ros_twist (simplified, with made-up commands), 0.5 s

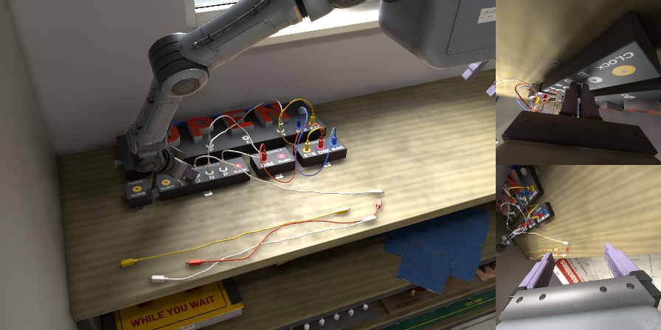R 210 -319 240, 13 51 -85, -18 -83 -53, 94. L 375 472 20, 35 -60 -72, 87 50 0, 11. Base. Camera -694 687 897, 74 -27 -62, -34 -94 0

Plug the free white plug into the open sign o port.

right_twist: {linear: {x: 0.000, y: 0.000, z: 0.000}, angular: {x: 0.00, y: 0.00, z: 0.00}}
right_gripper: {position: 0.094}
left_twist: {linear: {x: -0.005, y: 0.011, z: 0.013}, angular: {x: 0.00, y: 0.00, z: 0.01}}
left_gripper: {position: 0.025}
cmd_vel: {linear: {x: 0.000, y: 0.000}, angular: {z: 0.000}}
